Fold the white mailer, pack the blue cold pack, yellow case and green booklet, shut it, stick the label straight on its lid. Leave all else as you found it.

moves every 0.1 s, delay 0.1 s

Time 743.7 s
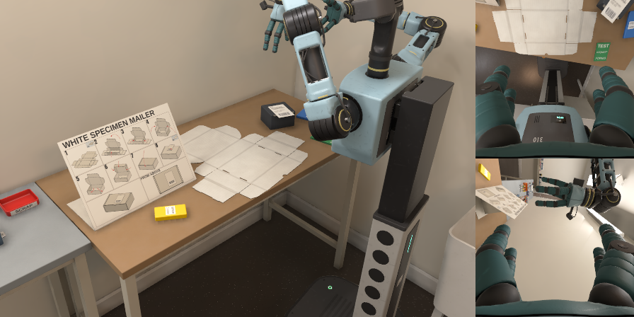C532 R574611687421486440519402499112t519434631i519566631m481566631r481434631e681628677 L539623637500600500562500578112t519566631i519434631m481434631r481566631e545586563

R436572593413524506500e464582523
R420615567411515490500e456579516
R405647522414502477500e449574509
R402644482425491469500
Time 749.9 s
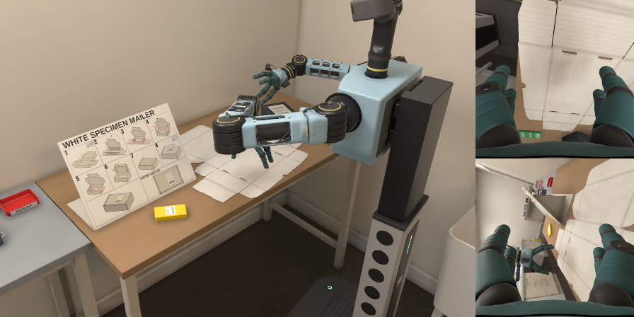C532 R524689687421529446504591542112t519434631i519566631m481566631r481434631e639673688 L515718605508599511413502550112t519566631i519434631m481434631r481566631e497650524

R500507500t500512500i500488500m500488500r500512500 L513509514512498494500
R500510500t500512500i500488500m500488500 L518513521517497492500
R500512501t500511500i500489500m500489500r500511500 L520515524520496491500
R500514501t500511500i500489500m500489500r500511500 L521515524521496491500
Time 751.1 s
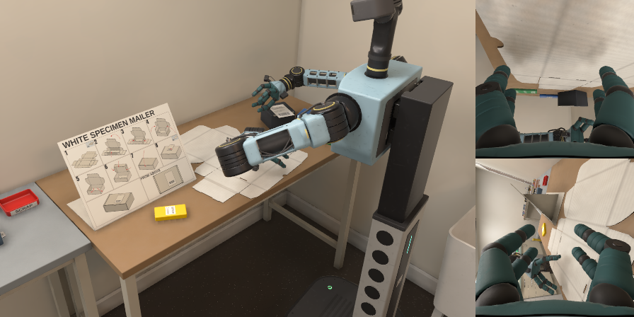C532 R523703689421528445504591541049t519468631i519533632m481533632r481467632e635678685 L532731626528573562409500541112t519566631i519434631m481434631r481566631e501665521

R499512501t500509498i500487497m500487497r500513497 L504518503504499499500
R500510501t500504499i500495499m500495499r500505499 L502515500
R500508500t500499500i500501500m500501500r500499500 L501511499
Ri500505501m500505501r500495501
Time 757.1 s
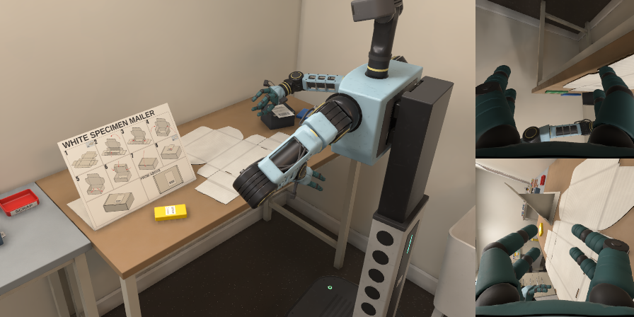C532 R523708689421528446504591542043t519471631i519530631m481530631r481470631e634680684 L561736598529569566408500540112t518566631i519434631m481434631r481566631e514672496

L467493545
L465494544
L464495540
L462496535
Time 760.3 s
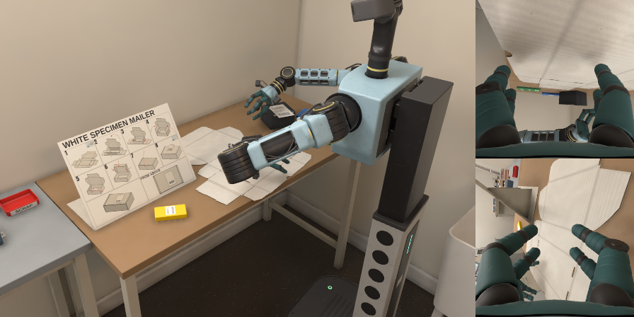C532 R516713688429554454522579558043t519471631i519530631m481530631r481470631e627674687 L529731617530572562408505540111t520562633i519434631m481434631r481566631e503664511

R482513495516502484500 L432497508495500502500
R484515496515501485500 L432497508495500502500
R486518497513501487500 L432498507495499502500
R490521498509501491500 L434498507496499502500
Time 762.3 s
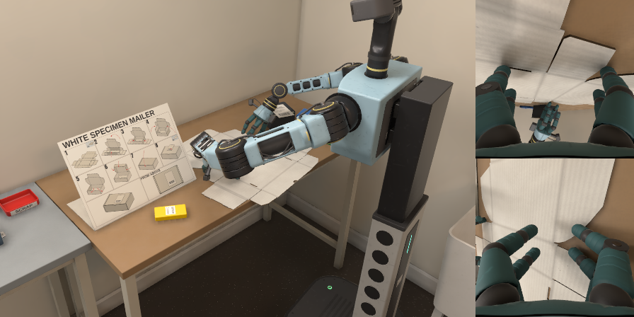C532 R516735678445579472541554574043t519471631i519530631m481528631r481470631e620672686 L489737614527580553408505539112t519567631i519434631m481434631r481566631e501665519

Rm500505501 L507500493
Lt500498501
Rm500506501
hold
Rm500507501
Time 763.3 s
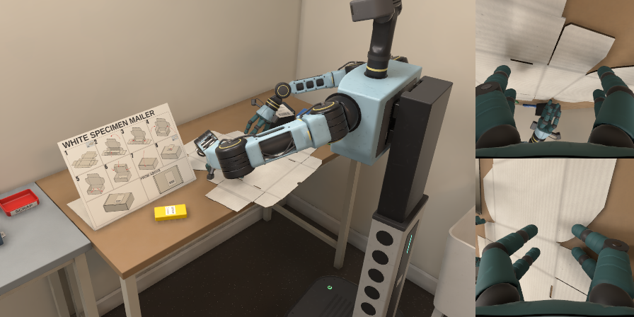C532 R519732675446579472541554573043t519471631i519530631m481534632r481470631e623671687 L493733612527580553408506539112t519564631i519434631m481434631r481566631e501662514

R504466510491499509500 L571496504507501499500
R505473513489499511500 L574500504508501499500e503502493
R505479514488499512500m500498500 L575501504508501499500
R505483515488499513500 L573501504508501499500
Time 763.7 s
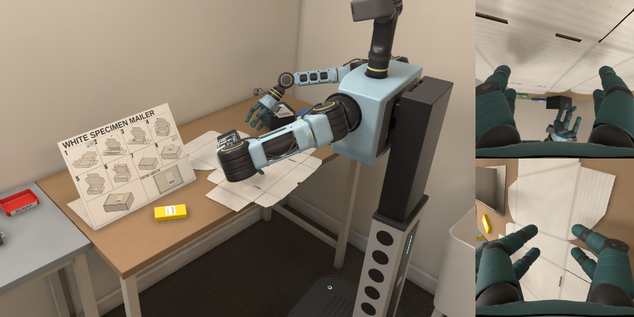C532 R519721678439571465535564569043t519471631i519530631m481531631r481470631e628670689 L514731613527576559408503539112t519566631i519434631m481434631r481566631e503661510

R505485514488499513500 L570500504507501498500
R506486514489500513500 L560502503506501498500
R506487514489500513500 L546506502
R506487514488500513500e504510496 L532511501503500500500
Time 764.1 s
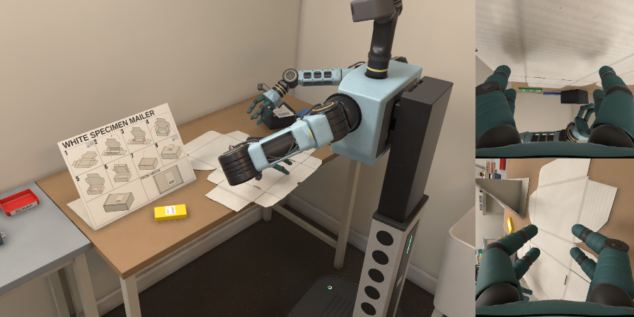C532 R521715683430556456524577560043t519471631i519530631m481530631r481470631e632673688 L536731615528571564408501540112t519566631i519434631m481434631r481566631e503665510

R505487514488499513500 L522515500
R504487513488499513500 L515515499501500500500
R504487512489499512500 L509512499
R504490510491500510500 L504508499
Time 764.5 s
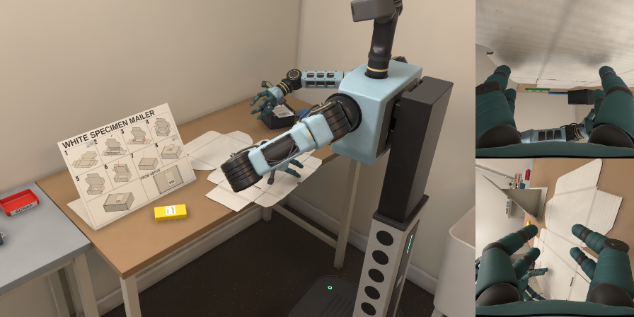C532 R522711688424539449512586549043t519471631i519530631m481530631r481470631e634676686 L545735615529569566408500540112t519566631i519434631m481434631r481566631e505671511

R503493506
R502497502497500503500
hold
hold
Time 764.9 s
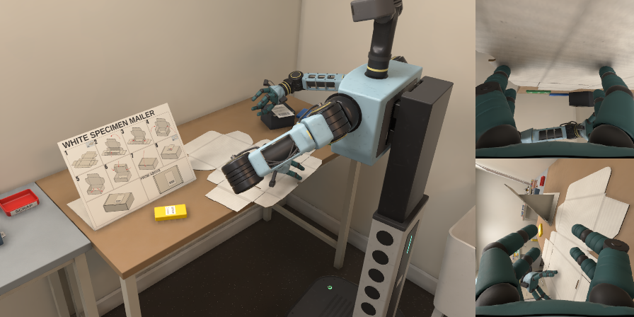C532 R523708690421528446504591542043t519471631i519530631m481530631r481470631e633679685 L546737615529569566408500540112t519566631i519434631m481434631r481566631e506672511

hold
L502498497505500505500
L503496496509500509500
L504495495513500512500
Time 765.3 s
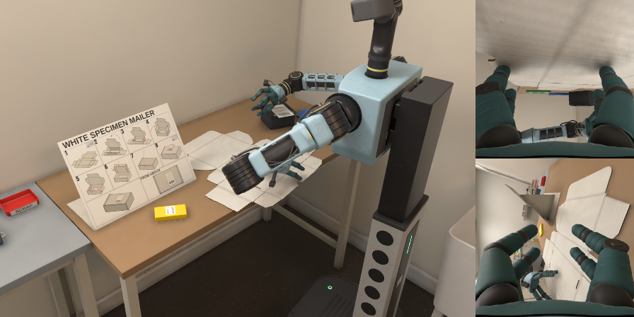C532 R523708691421528446504591541043t519471631i519530631m481530631r481470631e633679685 L546737615527568568408497540112t519566631i519434631m481434631r481566631e506672511

L505495494515500514500
L505496494516500515500
L505497494516500515500
L505499494516500515500
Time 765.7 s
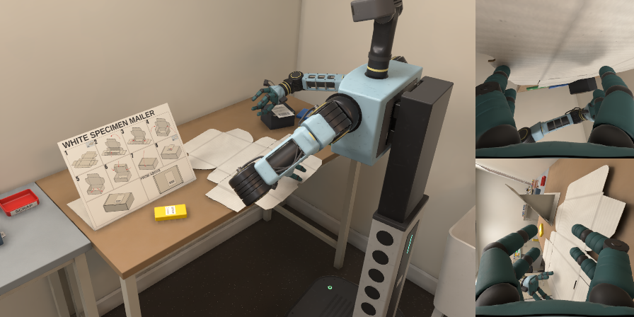C532 R523708690421528446504591541043t519471631i519530631m481530631r481470631e633679685 L548735614518560578410478538112t519566631i519434631m481434631r481566631e511676504

L505499494516500515500
L505499494516499515500
L505499494515499514500
L503500495510499511500
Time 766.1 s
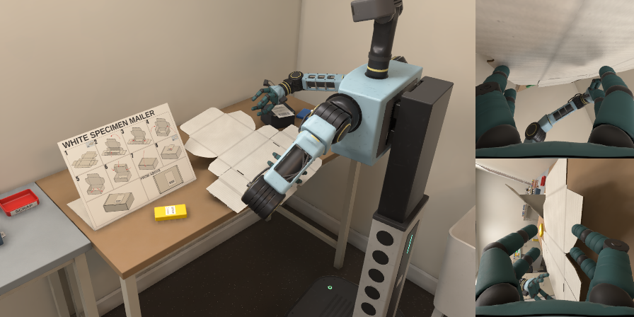C532 R523708690421528446504591541043t519471631i519530631m481530631r481470631e633679685 L549734612510547588415458532112t519566631i519433631m481434631r481566631e519681497

hold
L500501499
hold
L499501500501500501500i500501501
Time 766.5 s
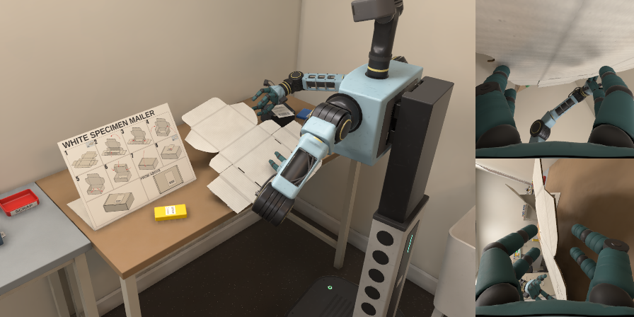C532 R523708690421528446504591541043t519471631i519530631m481530631r481470631e633679685 L550733611506542591418450529112t519566631i519433631m481434631r481566631e525684493

hold
Li500502501
hold
R497498494501499502500
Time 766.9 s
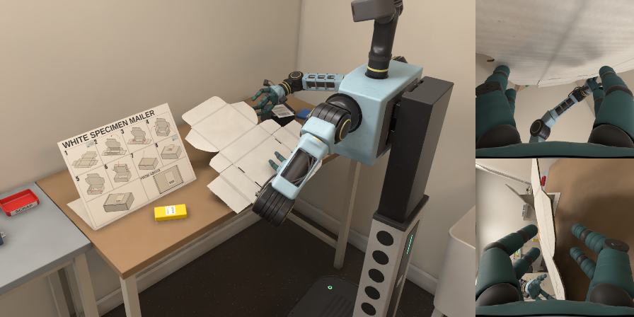C532 R523708690421528446504591541043t519471631i519530631m481530631r481470631e633679685 L550733611507542591418450529112t519566631i519433631m481434631r481566631e526684493

R489496485501498506500
R480497477500497508500
R473501473498497509500 Li500503501
R470506474496497507500
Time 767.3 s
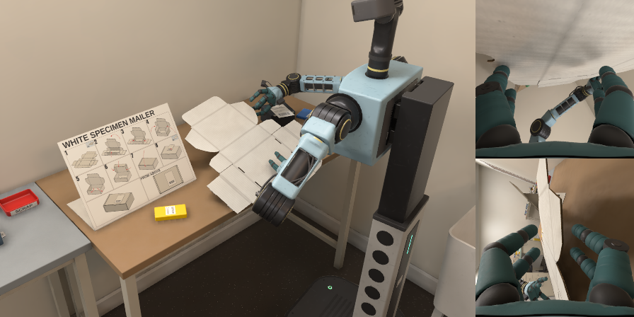C532 R519707686421523444497591542043t519471631i519530631m481530631r481470631e631680684 L550733611507542591418450529112t519566631i519433631m481434631r481566631e526684493

R470508476496497506500
R477502480497496505500 L499501501498500499500
R490490485501494504500 L497501503494500495500
R499484490504494505500 L496502504489500491500
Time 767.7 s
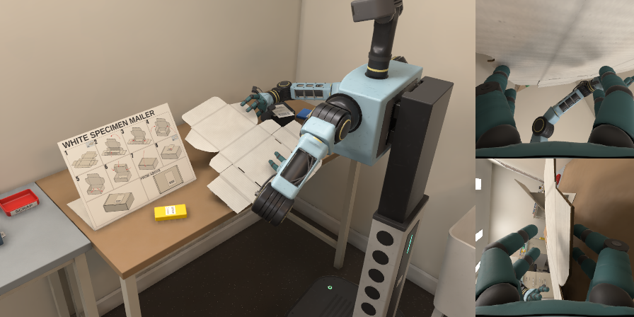C532 R510709678422515440489592538043t519471631i519530631m481530631r481470631e621684679 L550734611507543590418452529112t519566631i519434631m481434631r481566631e525684493

R504488495506494507500 L495502505486500489500
R505497498506495510500 L495502505485500488500
R504503498507494512500 L496502504485500487500i500502500
R505506497508494514500 L496502503486500487500i500500499
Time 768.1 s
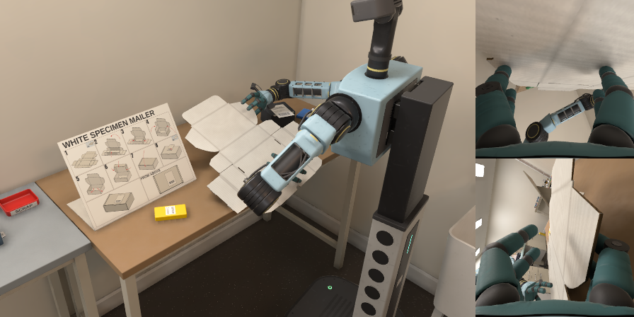C532 R510706677425513435479588542044t519471631i519531631m481530631r481470631e620684679 L548734613513554583412467535112t519566631i519435632m481434631r481566631e517680499

R507506496509493515500 L496503503486500487500i500498499
R508506494508493515500 L496504503486500487500
R509505494508493514500i500498500m500499500 L496506504486501486500
R510505493508493514500i500497500m500498500 L496508503487501485500
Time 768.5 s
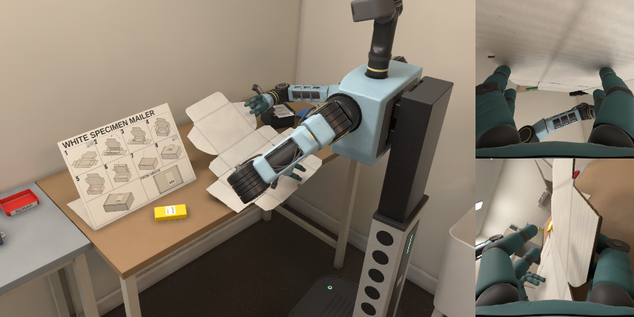C532 R512708675428507431462579548045t519471631i519532631m481532631r481470631e617685677 L547735614521564574409486539112t517567631i519434631m481434631r481566631e510675505

R511505493508493513500m500497500 L496509504487501484500t502499500
R513502490508493514500t500499500e500501499 L497509503490500486500
R516496486509494516500r500499500 L498506502493500490500t503498501
R520491482511494517500m500496499 Lt503497501
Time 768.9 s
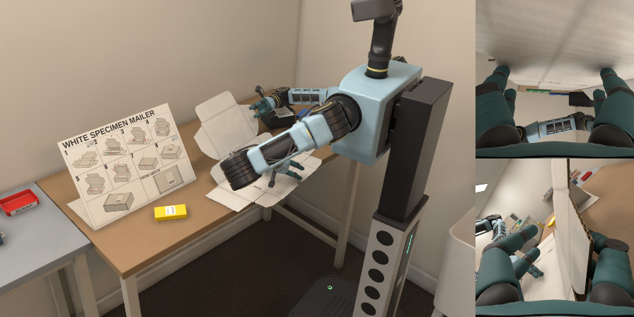C532 R516709673433503426446567552044t519470631i519530631m481533632r481470631e616687675 L546737615531569566408504540112t516567630i519434631m481434631r481566631e504670512

R522489480512495518500m500495499
R522489480512495518500i500499500r500499500
R522491479512495519500 Lt505498501
R523492479512494519500t500498500i500502499m500497499r500498500 Lt505498501
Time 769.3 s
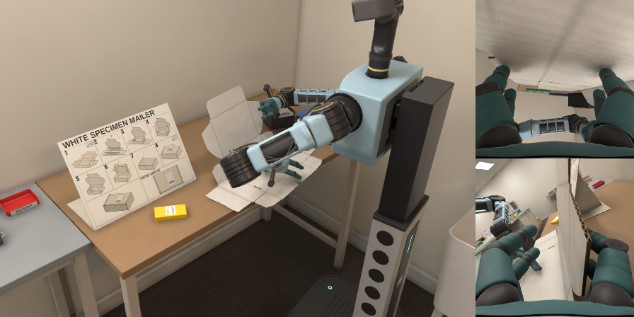C532 R523706667436501423432546557044t519470631i519530631m481532631r481470631e624689676 L545737615532569565408505540112t516566630i519434631m481434631r481566631e504669513

R524495479512493519500i500502500
R524498480512493518500t500497500i500503500m500499499r500498500 Lt506498501
R524501479512493518500m500499500r500498500
R524503480512493518500t500498500i500503500m500500501r500497500e517503499 Lt506498501
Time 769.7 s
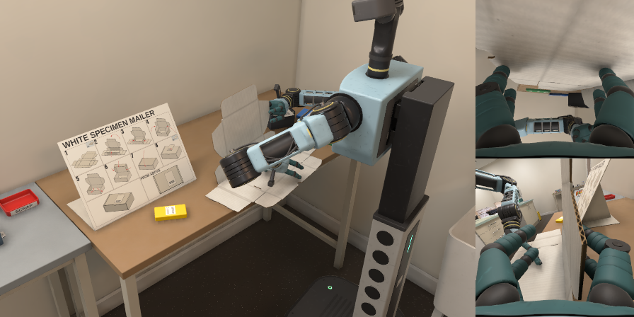C532 R531704660442499419421522557048t519467631i519532631m481533631r481468631e631692675 L545737615532569565408505540112t517566631i519434631m481434631r481566631e504669513

R524504480513492518500m500499500 Lt507498501
R524505481513492517500t500497500i500503500m500501500r500497500
R524506481514492516500
R523508482515493515500t500496500i500504500m500501500r500496500
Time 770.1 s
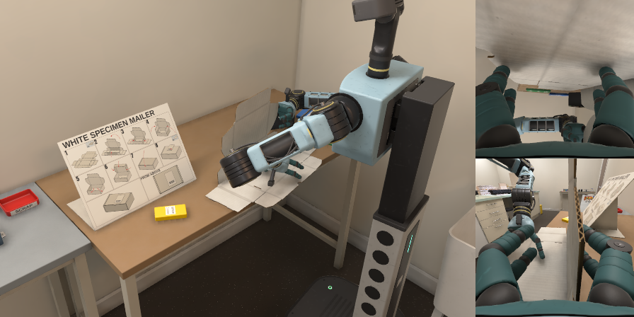C532 R539705653449501414414497551053t519465631i519535631m481536631r481465631e637693674 L545736615532569565408504540112t518566631i519434631m481434631r481566631e504669513

R522510483516493514500i500503500m500501500r500497500
R522512484517493513500t500496500i500504500m500502500r500496500 Lt507498500
R521513485517492512500m500502500
R521515486518492511500t500496500i500504500m500504500r500495500
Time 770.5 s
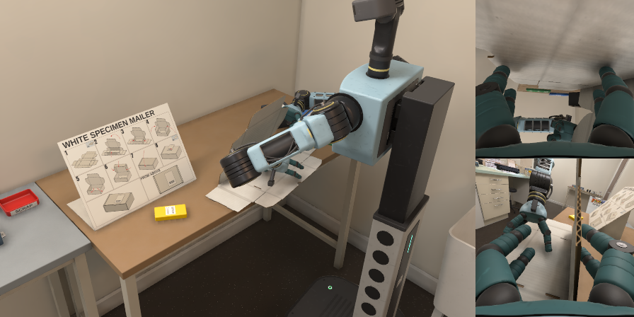C532 R546709648454509412413474542061t519461631i519538631m481540631r481462631e643693674 L545736615532569565409504540112t518566631i519434631m481434631r481566631e504669514

R520517487519492511500
R516515490516494508500i500503500
R509509494510496505500i500502500
R500501499501499500500t500504500i500495500m500495500r500505500 Lt506497501
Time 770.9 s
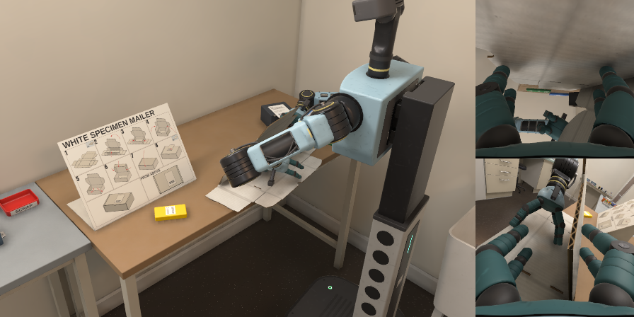C532 R553714644459522411414457529068t519458631i519543631m481545631r481458631e648692674 L546736616532569565409504540112t519566631i519434631m481434631r481566631e504669514

R491492505492502495500t500508500i500488500m500488500r500512500
R483487509485505491500t500515499i500478497m500477498r500522497
R479484511481507489500t500520497i500468493m500467494r500531493
R477484513481508488500t500498500i500502500m500499500r500497500 Lt505497501
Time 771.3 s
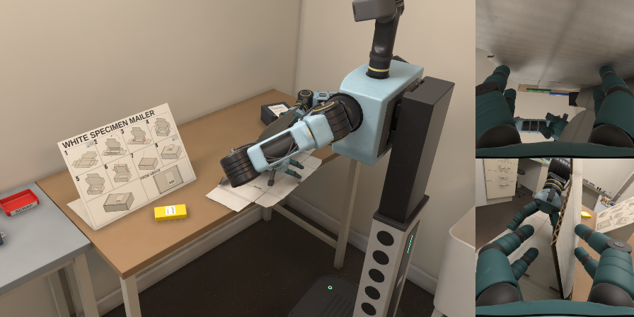C532 R550712645458516411413464534044t519469630i519529630m481533631r481472630e647692674 L545736615532569565409504540112t519566631i519434631m481434631r481566631e504669514

R477486515481508487500t500492501m500508501
R476488516482508485500t500490502i500516503m500515502r500484503e483500502
R475489516483507484500t500497501m500510501
R475491517484507483500t500501501i500501501m500503501r500499501
